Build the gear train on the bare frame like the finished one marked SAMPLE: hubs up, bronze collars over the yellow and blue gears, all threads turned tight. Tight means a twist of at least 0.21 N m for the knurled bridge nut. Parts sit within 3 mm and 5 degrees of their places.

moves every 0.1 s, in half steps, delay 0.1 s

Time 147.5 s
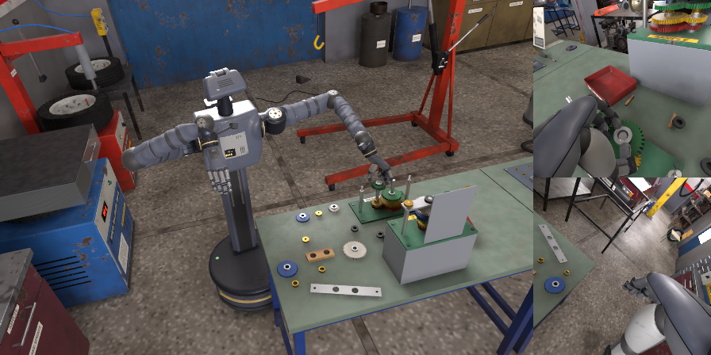C536 R437702524500600500534500406096t515488623i521606624m504606625r487607622l472604602e353683543 L597767584482588457407499538012t518472606i517435608m506455563r490457556l478458551e559709690

L498560500
L498560500
L500548500
L498532500
L498520500
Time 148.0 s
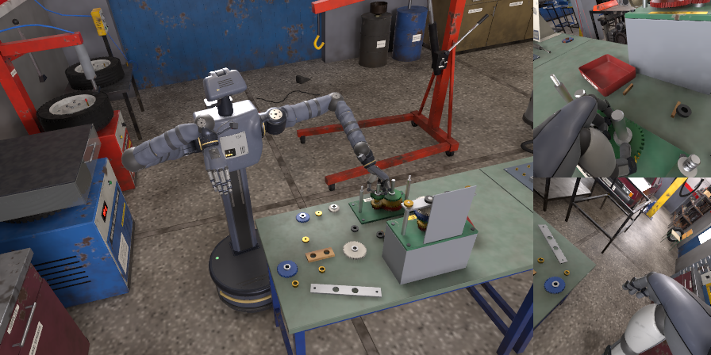C536 R438702524500600500534500406096t515488623i521606624m504606625r487607622l472604602e353683543 L597782584482588457407499538012t518472606i517435608m506455563r490457556l478458551e560711686

L498514500
hold
hold
L500500500
hold
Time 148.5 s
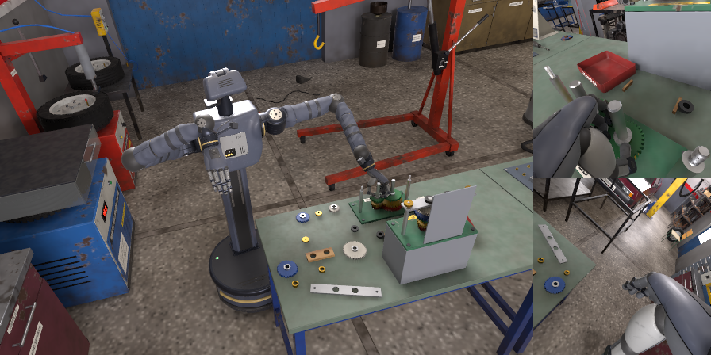C536 R438702524500600500534500406096t515488623i521606624m504606625r487607622l472604602e353683543 L597786584482588457407499538012t518472606i517435608m506455563r490457556l478458551e561712685

Lt500494497i502509496
Lt500498499i501503499
Lt500501500i500499500
L498498500t500502500i500498500
L498494500t499504501i499496500
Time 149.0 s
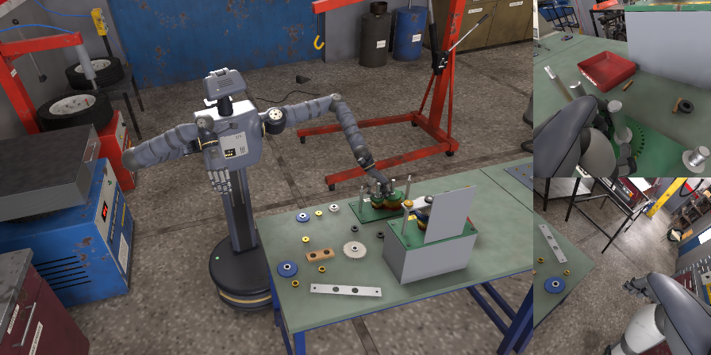C536 R437702524500600500534500406096t515488623i521606624m504606625r487607622l472604602e353683543 L597786584482588457407499538013t519473607i518434608m506455563r490457556l478458551e561712685

L500484500t499505501i499496500
L500468500t499504500i499495500m500501505r500502503l501502502
L500440502t499502499m500502507l500501503e494500520
L498418498m500501509r500502507l501502506e488498525
L481410487i500500499m500500506r500500505
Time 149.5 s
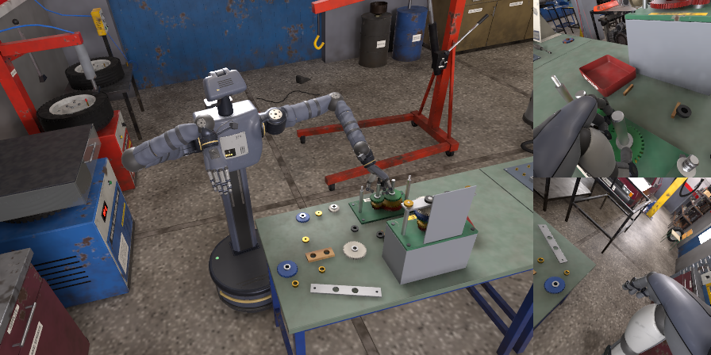C536 R437702524500600500534500406096t515488623i521606624m504606625r487607622l472604602e353683543 L597778584482588457407499538021t517478607i517428608m506457567r490459558l478460553e560711687

L462416473502500500500m500499504r500501503l500500502
L438444453504500497500r500500502l500500502
L419474438506502497500r500500502
L411496432507502497500m500500501r500500502
L411506430509500496500r500500502l500500501
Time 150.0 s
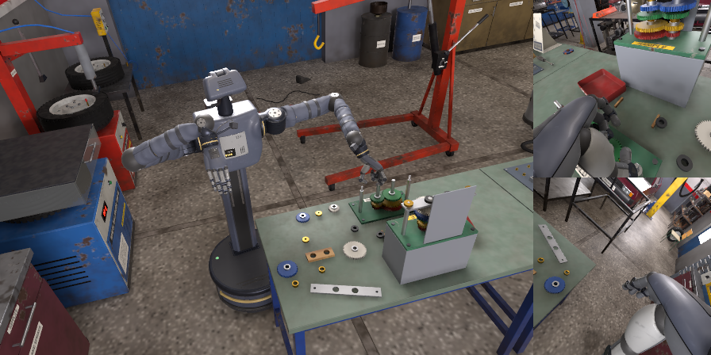C536 R437702524500600500534500406096t515488623i521606624m504606625r487607622l472604602e353683543 L584761575483590459407500538021t517478606i517428607m506456573r490459564l478461558e561712684

L409514430511500496500l500500501
L409518432511500496500
L409520432511500496500
L409522432513500495500e503528379
L411526432513500493500e494524375
